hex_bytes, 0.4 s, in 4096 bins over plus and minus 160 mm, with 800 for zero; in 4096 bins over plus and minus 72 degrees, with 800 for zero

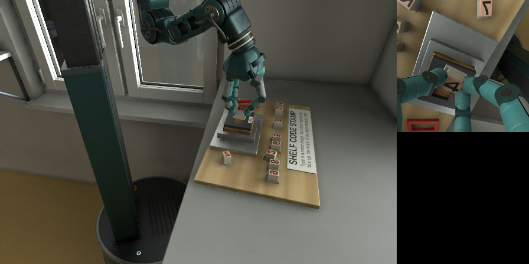R 96 343 601, -8 100 3, -93 -9 36, 13, tips 0 -30 152, 6 4 152, -6 4 152. Base. Camera 463, 0 57 82, 100 1 0

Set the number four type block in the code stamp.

6D98448377E7806798FFF800800800800800800800800800800800800
